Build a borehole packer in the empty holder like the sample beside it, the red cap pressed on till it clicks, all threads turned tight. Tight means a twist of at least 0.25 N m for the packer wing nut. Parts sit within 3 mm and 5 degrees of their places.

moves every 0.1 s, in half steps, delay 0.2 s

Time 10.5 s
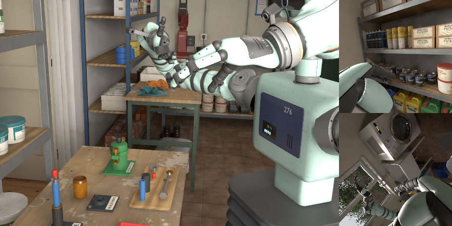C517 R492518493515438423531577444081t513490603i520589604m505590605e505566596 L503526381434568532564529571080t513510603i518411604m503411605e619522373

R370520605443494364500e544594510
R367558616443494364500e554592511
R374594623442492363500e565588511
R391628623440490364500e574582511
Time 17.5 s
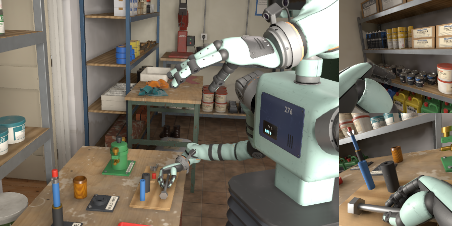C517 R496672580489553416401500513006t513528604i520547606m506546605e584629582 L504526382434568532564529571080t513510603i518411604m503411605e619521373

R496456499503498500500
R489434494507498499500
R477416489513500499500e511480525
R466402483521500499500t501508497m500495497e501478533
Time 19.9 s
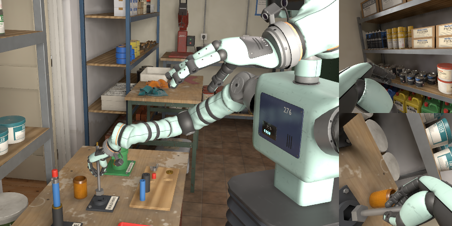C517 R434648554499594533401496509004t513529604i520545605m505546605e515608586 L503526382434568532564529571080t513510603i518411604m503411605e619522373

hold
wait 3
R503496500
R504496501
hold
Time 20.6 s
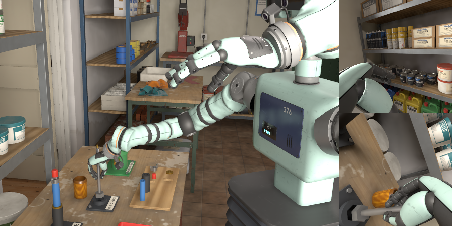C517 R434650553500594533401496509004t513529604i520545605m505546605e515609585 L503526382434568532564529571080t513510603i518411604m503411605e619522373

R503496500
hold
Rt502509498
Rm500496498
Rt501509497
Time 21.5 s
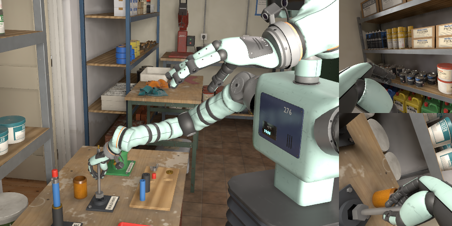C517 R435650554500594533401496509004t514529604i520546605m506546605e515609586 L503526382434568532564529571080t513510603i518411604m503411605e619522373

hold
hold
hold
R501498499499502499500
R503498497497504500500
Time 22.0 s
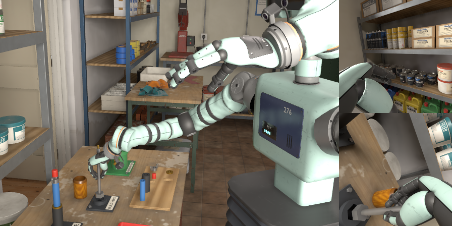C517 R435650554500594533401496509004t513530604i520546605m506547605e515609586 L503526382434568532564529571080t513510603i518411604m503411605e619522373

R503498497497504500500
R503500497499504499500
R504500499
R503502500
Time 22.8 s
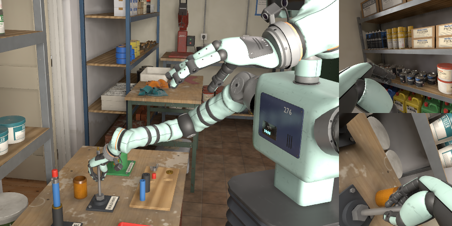C517 R435652553502595532401497513004t513530604i520546605m506547605e515610584 L503526382434568532564529571080t513510603i518411604m503411605e619522373

R500508500
R501510499
R503504500
hold
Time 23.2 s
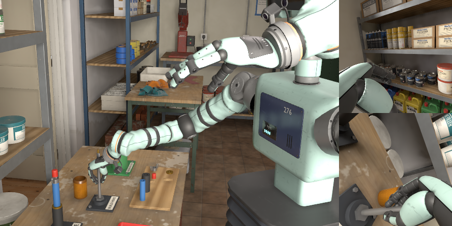C517 R435655553502595532401497513004t513530604i520546605m506547605e515611584 L503526382434568532564529571080t513510603i518411604m503411605e619522373

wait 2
Rt501504499i499498499m500498499
Rt501500500i500499500m500499500
Rt500499500i500501500m500501500
Rt500498500i500502500m500502500
Rt500498500i500503500m500503500
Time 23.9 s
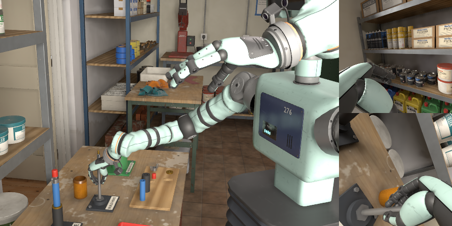C517 R435655553502595532401497513006t513529604i521546605m506547606e515611584 L503526382434568532564529571080t513510603i518411604m503411605e619522373

R503494500t500497500i500503500m500503500
R501484496t500492500i500510500m500510500
R500474492t500487500i500515500m500514500
R501464476t500488500i500515500m500514500
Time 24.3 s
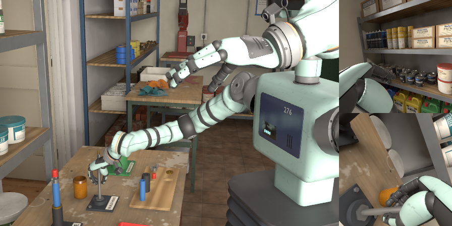C517 R435654553502595532401497513012t513526604i521549605m506551606e515611584 L503526382434568532564529571080t513510603i518411604m503411605e619522373

R504460462
R518464456i499504500e490504479
R537470457e501510484
R564480470e521522499
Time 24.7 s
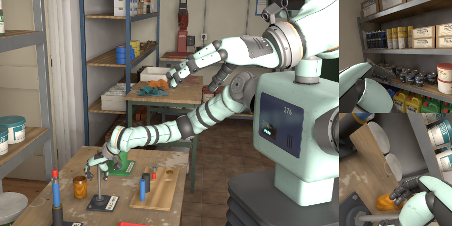C517 R436647546501595532401497513039t513514604i521565605m506565606e513611581 L503526382434568532564529571080t513510603i518411604m503411605e619522373

R581486484
R572488493
R552490496
R528496497
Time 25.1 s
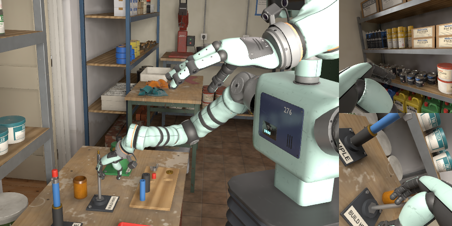C517 R449643540501595532401497513040t513513604i520565605m506566606e518615580 L503526381434568532564529571080t513510603i518411604m503411605e619522373

hold
hold
hold
R510496516492506503500t500498500i500502500m500502500
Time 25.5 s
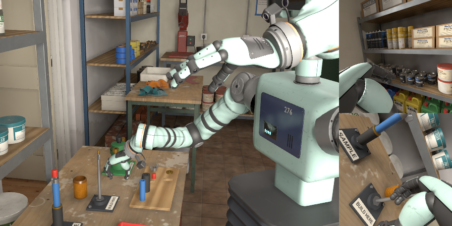C517 R454643540501595532401497513040t513513604i520565605m506566606e521618581 L503526381434568532564529571080t513510603i518411604m503411605e619521373

R520496531482512504500t500495500i500505500m500505500
R533498555469520506500
R543500573458528509500
R550502583452532511500
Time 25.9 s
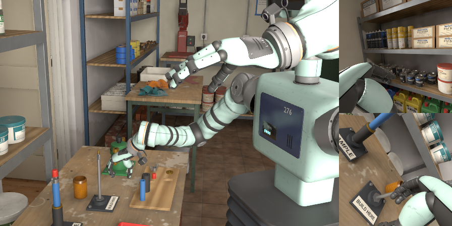C517 R457643544501598522402497519046t513510604i520568605m506569606e525619584 L503526381434568532564529571080t513510603i518411604m503411605e619522373

R551502588452532514500
R551502585453532518500
R551506582455532523500
R547512575460530523500
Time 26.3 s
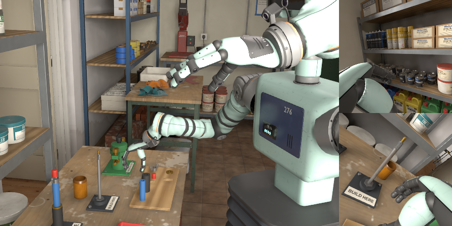C517 R467644561492599486410499543050t513508604i520570605m506571606e547617599 L504526382434568532564529571080t513510603i518411604m503411605e619522373

R540518562469526520500
R526530540482516513500
R513538518492508506500e535506487
R504534504
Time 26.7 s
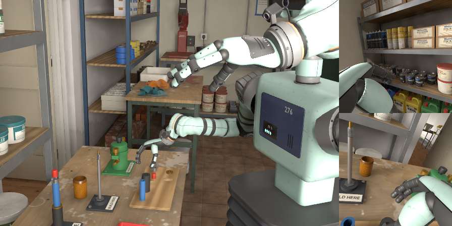C517 R476647575473589464420500560050t513508604i520570605m506571606e575615602 L504526382434568532564529571080t513510603i518411604m503411605e619521373

R500522500499500501500
R499508499
R500502500
hold
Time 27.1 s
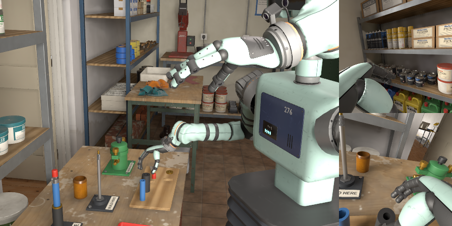C517 R477653576470587462421500562050t513508604i520570605m506571606e580617600 L504526382434568532564529571080t513510603i518411604m503411605e619521373

hold
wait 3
R497496500
hold
R500498500
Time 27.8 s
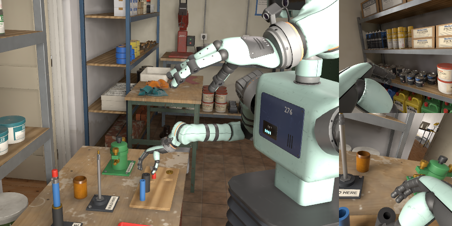C517 R477654576470587462421500562050t513508604i520570605m506571606e580617600 L504526382434568532564529571080t513510603i518411604m503411605e619521373

hold
hold
R501510499t500506500i500495500m500495500
R501520499
R500524500t500506500i500495500m500494500
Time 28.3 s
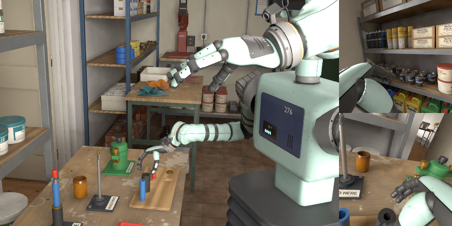C517 R476654576470587462421500562050t513508604i520570605m506571606e580617600 L504526382434568532564529571080t513510603i518411604m503411605e619521373

R501524501t500505500i500495500m500494500
R501520501t500504500i500495500m500494500
R500514500t500504500i500495500m500494500
Rt500504500i500495500m500494500
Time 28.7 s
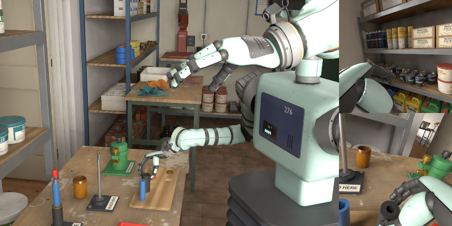C517 R476660576470587462421500562036t513515604i520564605m506563606e580619598 L504526382434568532564529571080t513510603i518411604m503411605e619521373

Rt500504500i500495500m500494500
Rt500501500i500495500m500497500
Rt500499500i500495500m500500499
Rt500501500i500499500m500498499
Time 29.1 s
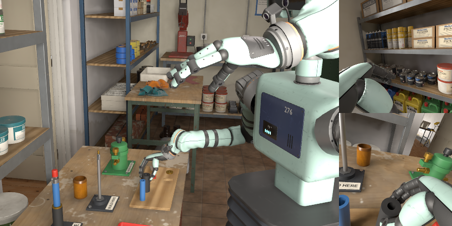C517 R476661576470587462421500562027t513518605i520558605m506558606e580620597 L504526382434568532564529571080t513510603i518411604m503411605e619521373

Rt500507499i500499500m499496499
Rt501512498i500498499m499494499
Rt501514497i499495498m499493498
Rt501512497
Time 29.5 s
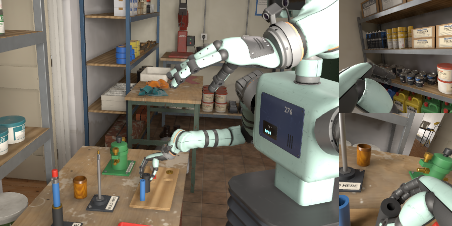C517 R476661576470587462421500562026t513518605i520556606m505557606e580620597 L504526382434568532564529571080t513510603i518411604m503411605e619521373

Ri499494499m500493498
hold
Rt500512498
hold
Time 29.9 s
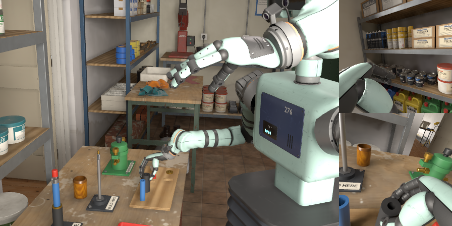C517 R476661576470587462421500562025t513519604i520556605m505556606e580620597 L504526382434568532564529571080t513510603i518411604m503411605e619521373

R501490501
R500480500
R497462497500502500500
R493444496500504500500
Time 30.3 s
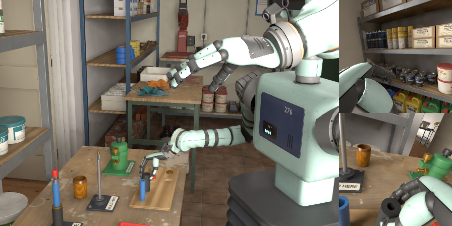C517 R476660576470587462421500562025t513519605i520556606m505556606e580619597 L504526382434568532564529571080t513510603i518411604m503411605e619521373

R482428490500508500500
R470420482500512500500
R460414477500518500500e428512496
R453412473500520500500
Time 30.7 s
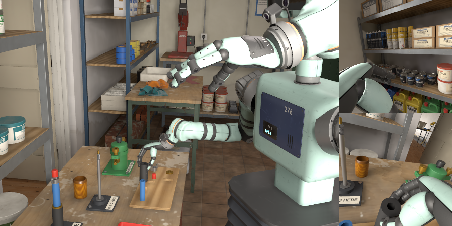C517 R473647575468588463425500566025t513519605i520556606m505556606e577619598 L504526382434568532564529571080t513510603i518411604m503411605e619521373

R452414472500520500500
R449414472501522499500
R446416469501524499500
R443420466500526500500
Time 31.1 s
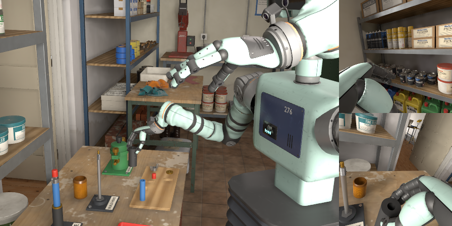C517 R463629569463587468435501576025t513519605i520556606m505556606e558622596 L504526382434568532564529571080t513510603i518411604m503411605e619521373

R441426466501526501500
R438430463503528500500
R435442461500530500500
R436456462500528500500
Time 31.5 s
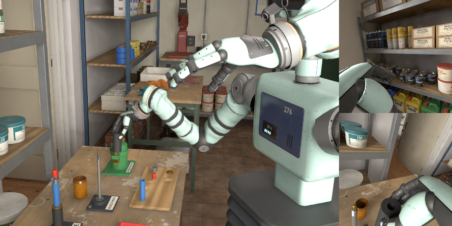C517 R449612562458588476452500587025t512519605i520556606m505556606e531623582 L503526382434568532564529571080t513510603i518411604m503411605e619521373

R452482472501522501500e449484432
R470504482501516501500e479496459
R487514493e496502482
R499514501e507506496
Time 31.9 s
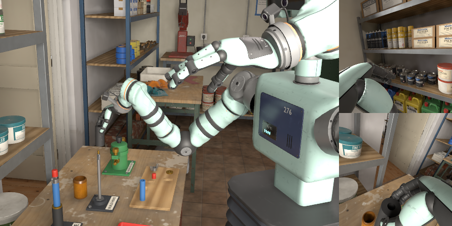C517 R436606554455588485469501595025t513519605i520556606m505556606e512620562 L503526381434568532564529571080t513510603i518411604m503411605e619521373

R503508503
hold
hold
hold
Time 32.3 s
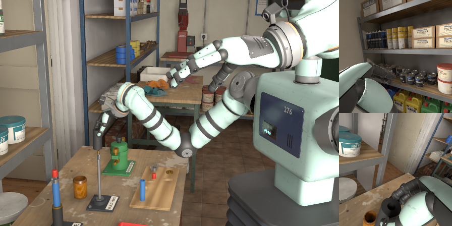C517 R435608554454588486471500596025t512519605i520556606m505556606e513621560 L504526382434568532564529571080t513510603i518411604m503411605e619521373

hold
hold
R504496504
hold
hold
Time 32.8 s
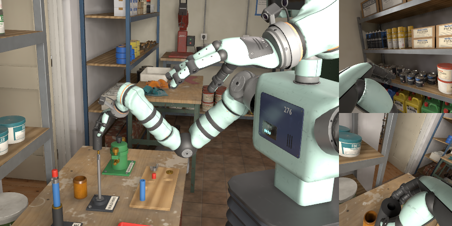C517 R435608554454588486471500596025t512519605i520556606m505556606e513621560 L503526381434568532564529571080t513510603i518411604m503411605e619521373

hold
R503500500503500497500
R503504500504500496500
R501508501
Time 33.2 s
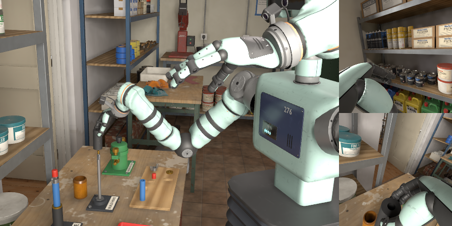C517 R436608554454588486471500596025t512519605i520556606m505556606e513621560 L503526381434568532564529571080t513510603i518411604m503411605e619521373

R501512501
R503516503
R503518503
R503520503
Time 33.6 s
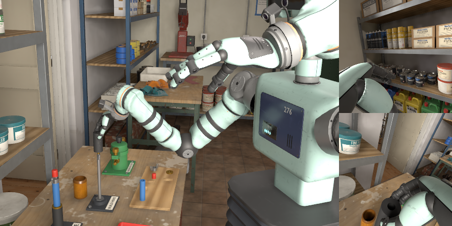C517 R436611554456589487471499596025t513519605i520556606m505556606e513621560 L503526381434568532564529571080t513510603i518411604m503411605e619521373

R501518501
R501510501
hold
hold
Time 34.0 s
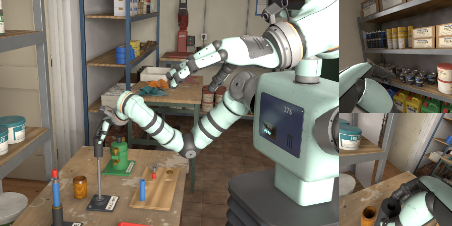C517 R436616554456589487471499596025t513519605i520556606m505556606e516622563 L503526381434568532564529571080t513510603i518411604m503411605e619521373

hold
R503510500
R503526500e510502518
R501546501e517504528
R503564503e524506530
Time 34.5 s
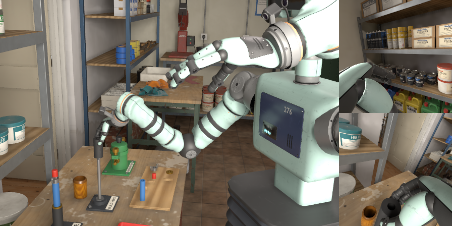C517 R436617554456589487471499596025t512519605i520556606m505556606e517623563 L503526381434568532564529571080t513510603i518411604m503411605e619521373

R503572503e526506528
R501572501500500500500e523504525
R501574501e518504521
R501574501e517504517
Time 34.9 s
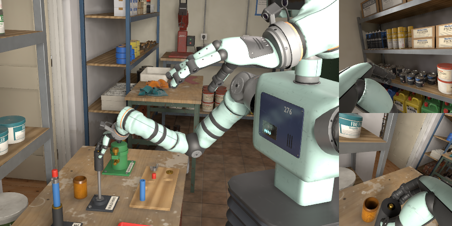C517 R436631554456589488471499596025t513519605i520556606m505556606e521624570 L503526382434568532564529571080t513510603i518411604m503411605e619521373

R501570501e514504514
R504568501e513504510
R504554501e508502506
R501538501t502512497i499494498m500493497
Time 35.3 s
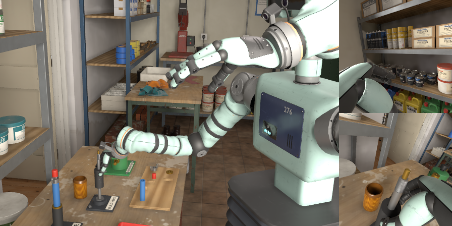C517 R436648554456589488471498596025t513519605i520556606m505556606e525625573 L503526381434568532564529571080t513510603i518411604m503411605e619521373

R501522501
R503508500
R503500500
R501500501
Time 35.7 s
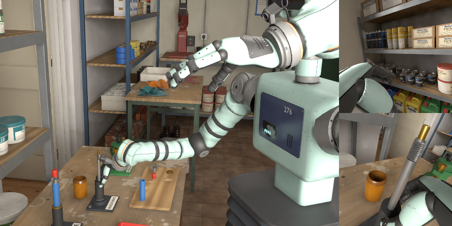C517 R436657554456589488471499596024t513519605i520556605m505555605e527625574 L503526382434568532564529571080t513510603i518411604m503411605e619521373

hold
Rt499512498
Rt499509498i499496499m500496498
R501498501t500503500i500499500m500498500
R501496501t500499500i500501500m500501500
Rt500499500i500501500m500501500
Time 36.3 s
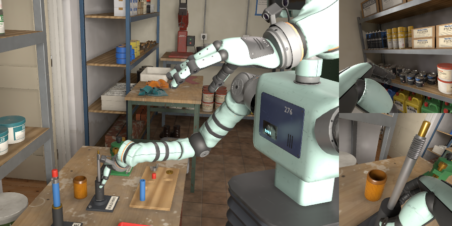C517 R436658554456589488471499596025t514518605i519556605m505555605e527625574 L504526381434568532564529571080t513510603i518411604m503411605e619521373

Rt500498500i500502500m500502500
Rt500498500i500503500m500503500
R504496501t500495500i500507500m500507500
R513486504t499491500i500512500m500513500
R523476508i500512500m500512500
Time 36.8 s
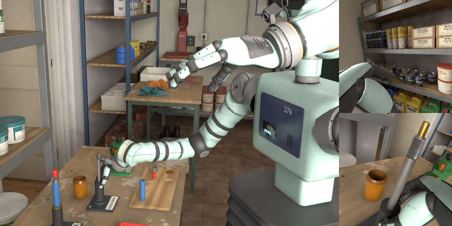C517 R436658554456589488471499596030t514515605i520558605m505557605e527625574 L503526381434568532564529571080t513510603i518411604m503411605e619521373

R535466510
R544460513m500504500e528508514
R538464513e524506513
R528472508e517506506
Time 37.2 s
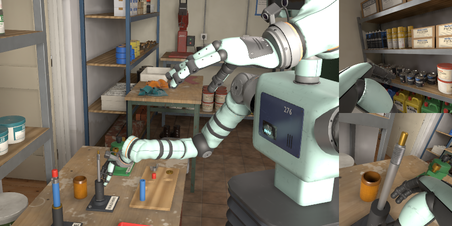C517 R441653555456589488471499596050t513507605i520570605m505570605e531627576 L503526381434568532564529571080t513510603i518411604m503411605e619521373

R516484504e507504501
Re501500499
hold
hold
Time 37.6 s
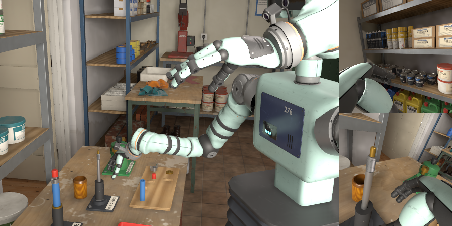C517 R447647557456589488471499596052t513507605i520571605m505572605e535628578 L504526381434568532564529571080t513510603i518411604m503411605e619521373

hold
Rt500499500i500503501m500496499
Rt500493500i498509501m499484491
Rt500487499i495514499m499468475
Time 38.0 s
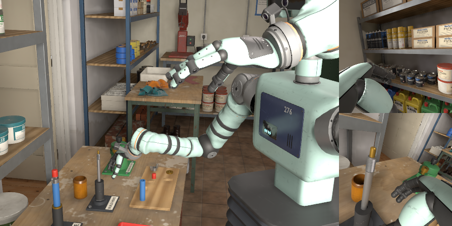C517 R447647557456589488471499596053t513507605i520572605m505572605e535628578 L503526381434568532564529571080t513510603i518411604m503411605e619521373

Rt500485499i495514498m500470462
Rt500488498i495509497m501482467
Rt500494499i497504499
hold
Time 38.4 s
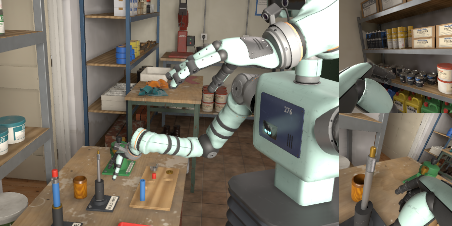C517 R447648557456589488471499596057t513493604i515587605m505539575e535628577 L503526381434568532564529571080t513510603i518411604m503411605e619521373

Rm500500497
Rm500500499
R506498506t500504501i500492500
R514498514500502500500t500508501i500489497
R528500531500504500500t500511496i500488493
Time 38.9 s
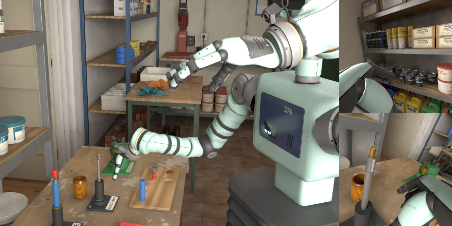C517 R447647557456589488471499596061t513490603i513589604m505537563e535628578 L503526381434568532564529571080t513510603i518411604m503411605e619521373

R545502551499506501500t500513490i500488487e548498537
R560504568499508501500t500512487i500494492e562494548
R568508576499510501500t500507491i500496494e574490551
R569512578500510500500t500504494i500498497e578484549
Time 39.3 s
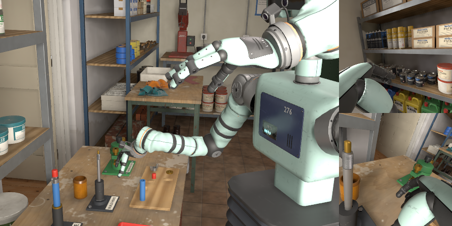C517 R452648564455589488473499596041t513502601i513573598m505537563e541628582 L503526381434568532564529571080t513510603i518411604m503411605e619521373

R569514578500510500500t500501501i500498499m500500499e579476548
R568516576500510500500t500499500i500500499m500499500e579470545
R568516576500510500500t500501499e581466541
R568518576500510500500e579462537
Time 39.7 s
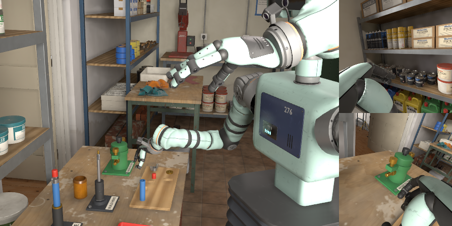C517 R467651581454588491480500598031t513509592i513569591m505537563e559624593 L504526382434568532564529571080t513510603i518411604m503411605e619521373

R569522578501510501500e578458532
R569524578500510503500i500499500m500501500e575454527
R568524576499510501500e569454521
R564528572500510500500e561460513
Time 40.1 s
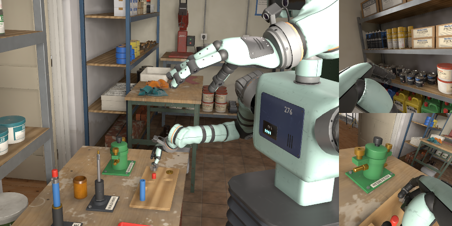C517 R483656598453588494488500599030t513510591i513569591m505536563e576616602 L504526382434568532564529571080t513510603i518411604m503411605e619521373

R554534562500508500500e551482494
R540536545500506500500e540506480
R523540525
R510538510
